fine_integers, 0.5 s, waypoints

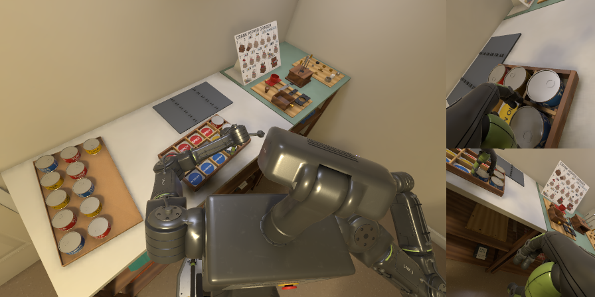R 277 -399 144, 7 5 -100, 92 38 8, 28, tips 15 25 124, 24 68 125, 6 69 125, -10 40 66, -22 39 59. L 526 -8 48, -1 0 -100, -99 -13 1, 83, tips 15 2 125, 24 -96 126, 6 -96 126, -10 -40 62, -22 -40 56. Base. Camera -90 165 851, 59 -14 -80, -7 -99 12
27678,-39942,14439,17320,25809,1263,2831,1526,2522,12422,2367,6835,12539,590,6870,12485,-973,4045,6579,-2173,3922,5947,52590,-768,4813,23568,-20733,-156,8282,1480,211,12467,2409,-9577,12565,640,-9564,12557,-979,-4018,6151,-2190,-4001,5560,0,0,0

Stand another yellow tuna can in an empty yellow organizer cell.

27674,-39946,14440,17323,25810,1264,2844,1502,2491,12395,2376,6870,12509,588,6876,12482,-975,4010,6535,-2156,3932,5945,52651,6141,8137,23762,-20538,-194,8276,1486,192,12469,2409,-9552,12569,633,-9570,12562,-977,-4011,6538,-2176,-3955,5889,20,5,-5
